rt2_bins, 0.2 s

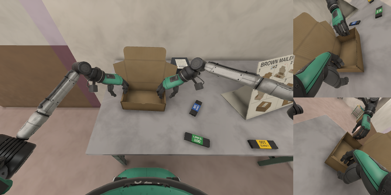R 499 -116 852, 0 0 -100, 2 100 1, 36, tips 15 31 123, 21 81 125, 4 81 125, -13 78 122, -27 77 109. L 510 146 868, 4 -2 -100, -41 91 -4, 41, tips 14 -19 125, 21 -74 125, 4 -76 125, -12 -75 122, -28 -77 109. Base. Head 0 46. Camera 118 -1 1318, 63 0 -78, 0 -100 0

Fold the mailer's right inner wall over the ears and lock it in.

0 128 127 145 128 129 112 140 129 126 128 128 125 128 128 125 128 128 126 128 128 128 128 128 128 128 128 128 128 135 128 128 128 128 128 128 128 129 128 128 128 128 128 128 128 128 128 128 128 128
